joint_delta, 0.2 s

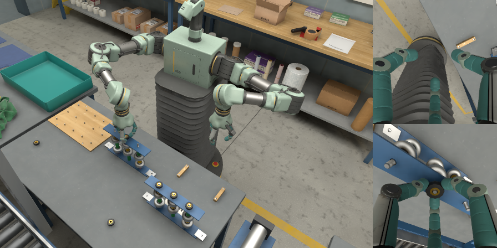R joints 103 16 -104 83 -106 98 126, 542 -48 168, 0 0 -100, 3 100 0, 24, tips 0 -20 146, 17 10 146, -18 10 146. L joints 111 68 -94 124 -117 122 9, 376 331 238, 0 0 -100, 100 -9 0, 60, tips 0 37 146, 33 -19 146, -33 -19 147. Torso joints 351. Base. Camera 1182 603 1136, -63 -33 -70, -51 86 5

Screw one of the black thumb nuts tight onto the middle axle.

R486502525500472526839487t500499500i501500500m499500500 L500500500500500500500501t500500500i500500500m500500500 B500500500
